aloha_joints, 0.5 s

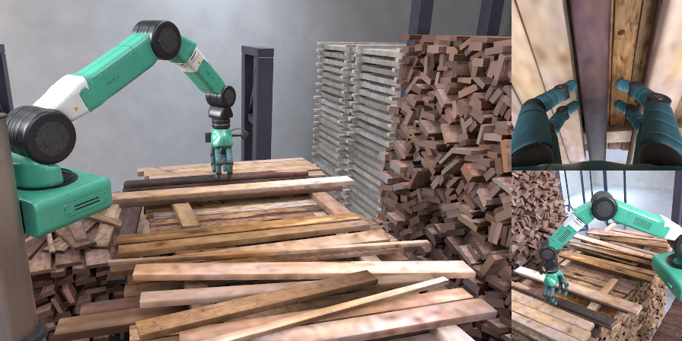R joints 8 55 77 0 48 127, 643 -80 85, 0 0 -100, -71 -71 0, 55, tips 18 -36 146, 18 36 146, -18 35 146, -18 -36 146. Torso joints 861. Camera -522 -881 542, 83 47 -31, 50 -86 2
[0.137, 0.956, 1.345, 0.000, 0.840, 2.222, 0.44, 0.018, -0.036, 0.146, 0.018, 0.036, 0.146, -0.018, 0.035, 0.146, -0.018, -0.036, 0.146, 0.861]

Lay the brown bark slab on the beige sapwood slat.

[0.145, 0.972, 1.364, 0.001, 0.803, 2.214, 0.44, 0.018, -0.036, 0.146, 0.018, 0.036, 0.146, -0.018, 0.036, 0.146, -0.018, -0.036, 0.146, 0.861]
